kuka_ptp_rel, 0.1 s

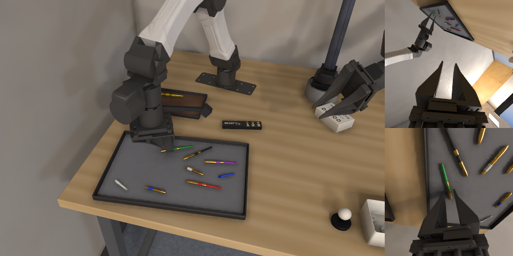R joints -6 30 89 60 91 47, 429 -309 821, 1 -2 -100, 79 61 0, 22. L joints 51 -24 149 -19 96 24, 293 12 946, 68 -68 -28, 58 73 -37, 26. Camera 958 11 1398, -69 -33 -64, -43 90 0

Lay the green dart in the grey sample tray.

R: PTP_REL {A1 -0.08, A2 0.14, A3 -4.65, A4 2.74, A5 0.00, A6 4.79}
L: PTP_REL {A1 0.00, A2 0.00, A3 0.00, A4 0.83, A5 1.72, A6 9.43}
